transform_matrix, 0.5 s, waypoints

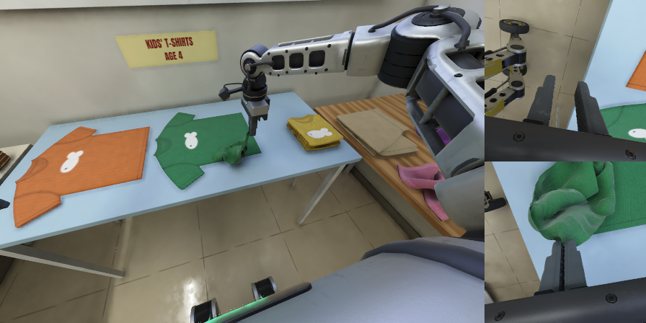R 526 -187 157, 0 -1 -100, 100 -1 0, 2. L 347 349 242, 0 -8 -100, 100 -3 0, 25. Base. Head -17 49. Camera 115 -23 501, 63 -19 -75, -30 -96 0
right matrix: 0.014 1.000 -0.002 0.526 1.000 -0.014 -0.006 -0.187 -0.006 -0.002 -1.000 0.157; gripper: 0.002
left matrix: 0.032 0.999 -0.003 0.347 0.996 -0.032 -0.084 0.349 -0.084 -0.001 -0.996 0.242; gripper: 0.025
base: 0.000 0.000 0.000
head: -0.300 0.852

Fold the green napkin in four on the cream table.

right matrix: 0.014 1.000 -0.002 0.536 1.000 -0.014 -0.007 -0.171 -0.007 -0.002 -1.000 0.193; gripper: 0.000
left matrix: 0.032 0.999 -0.003 0.347 0.996 -0.032 -0.085 0.349 -0.085 -0.001 -0.996 0.242
